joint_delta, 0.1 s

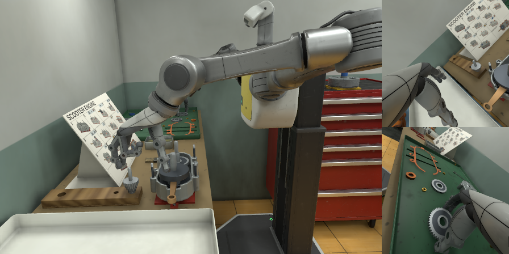R joints 8 104 -37 86 151 -51 -86, 426 -650 799, 2 1 -100, 65 76 2, 83, tips 10 -2 133, 26 96 135, 6 100 135, -11 43 71. L joints 88 122 -94 123 102 -42 3, 468 553 983, 1 0 -100, -97 25 -1, 101, tips 9 7 134, 25 -110 136, 7 -109 135, -11 -43 71. Torso joints 615. Base. Camera 347 1118 1243, 1 -96 -30, -100 0 -4

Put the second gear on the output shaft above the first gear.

R499495499497499499498483t501506501i500495500m500495500r500500500 L500500501500499499502500t500500500i500500500m500500500r500500500 B500500500
